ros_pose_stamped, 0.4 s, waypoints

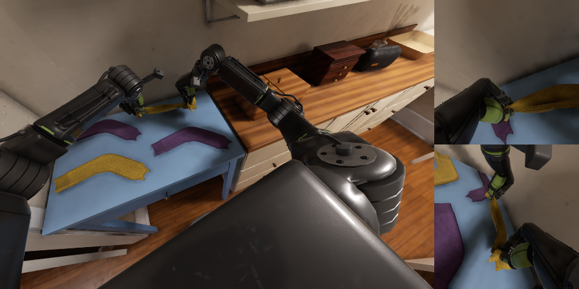R 572 -194 218, 4 4 -100, 77 63 6, 0, tips 14 36 125, 21 49 125, 4 50 126, -12 47 122, -27 49 110. L 621 -7 220, 6 2 -100, -98 -21 -6, 0, tips 14 -36 126, 23 -51 126, 4 -50 127, -12 -47 122, -28 -49 109. Base. Camera 82 -39 641, 46 -29 -84, -53 -85 0
right_pose: {position: {x: 0.5719, y: -0.1937, z: 0.2176}, orientation: {x: 0.429, y: 0.903, z: 0.028, w: 0.011}}
right_gripper: {position: 0.0000}
right_thumb: {thumb_x: 0.0141, thumb_y: 0.0358, thumb_z: 0.1253}
right_index: {index_x: 0.0207, index_y: 0.0495, index_z: 0.1253}
right_middle: {middle_x: 0.0040, middle_y: 0.0499, middle_z: 0.1258}
right_ring: {ring_x: -0.0124, ring_y: 0.0472, ring_z: 0.1220}
right_little: {little_x: -0.0273, little_y: 0.0489, little_z: 0.1096}
left_pose: {position: {x: 0.6206, y: -0.0073, z: 0.2202}, orientation: {x: -0.777, y: 0.629, z: -0.016, w: 0.028}}
left_gripper: {position: 0.0000}
left_thumb: {thumb_x: 0.0144, thumb_y: -0.0361, thumb_z: 0.1256}
left_index: {index_x: 0.0232, index_y: -0.0513, index_z: 0.1260}
left_middle: {middle_x: 0.0043, middle_y: -0.0504, middle_z: 0.1268}
left_ring: {ring_x: -0.0124, ring_y: -0.0474, ring_z: 0.1219}
left_little: {little_x: -0.0276, little_y: -0.0492, little_z: 0.1087}
base: {forward: 0.0000, left: 0.0000, turn_left: 0.000}

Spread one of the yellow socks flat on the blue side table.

right_pose: {position: {x: 0.5291, y: -0.1285, z: 0.2179}, orientation: {x: 0.437, y: 0.897, z: 0.060, w: 0.028}}
right_thumb: {thumb_x: 0.0165, thumb_y: 0.0571, thumb_z: 0.1177}
right_index: {index_x: 0.0194, index_y: 0.0379, index_z: 0.1205}
right_middle: {middle_x: 0.0039, middle_y: 0.0441, middle_z: 0.1230}
right_ring: {ring_x: -0.0124, ring_y: 0.0471, ring_z: 0.1220}
right_little: {little_x: -0.0272, little_y: 0.0488, little_z: 0.1096}
left_pose: {position: {x: 0.5796, y: 0.0560, z: 0.2196}, orientation: {x: -0.768, y: 0.632, z: -0.060, w: 0.084}}
left_thumb: {thumb_x: 0.0166, thumb_y: -0.0595, thumb_z: 0.1169}
left_index: {index_x: 0.0204, index_y: -0.0395, index_z: 0.1213}
left_middle: {middle_x: 0.0048, middle_y: -0.0426, middle_z: 0.1227}
left_ring: {ring_x: -0.0124, ring_y: -0.0473, ring_z: 0.1219}
left_little: {little_x: -0.0276, little_y: -0.0497, little_z: 0.1092}
base: {forward: 0.0000, left: 0.0001, turn_left: 0.000}
